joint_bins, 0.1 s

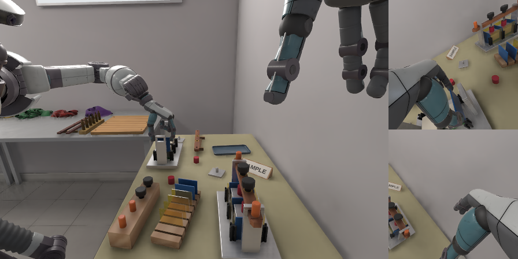R joints 23 110 19 91 105 -64 8, 680 -612 430, 0 0 -100, 100 0 0, 119, tips 21 -14 152, 30 130 154, 6 130 155. L joints 121 53 -98 128 59 -58 62, 631 71 130, -5 -10 -99, -91 41 1, 41, tips 21 -15 153, 21 -96 154, 8 -55 78. Torso joints 409. Base. Camera 446 -784 461, 35 88 -32, 93 -37 -2

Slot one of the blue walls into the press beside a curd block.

128 128 128 128 128 128 128 255 128 128 128 128 128 128 128 128 128 127 128 128 128 127 128 128 55 128 128 128 128 128 128 128 128 128 128 128 128 128
